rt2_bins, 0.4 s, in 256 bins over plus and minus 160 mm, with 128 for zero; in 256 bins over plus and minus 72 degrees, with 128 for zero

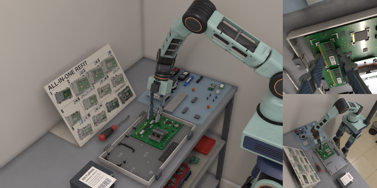R 533 51 37, 0 34 -94, -100 0 0, 29. Base. Camera -136 1072 1077, 47 -65 -60, -83 -56 -3

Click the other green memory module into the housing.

0 128 128 128 128 129 128 146 128 128 128
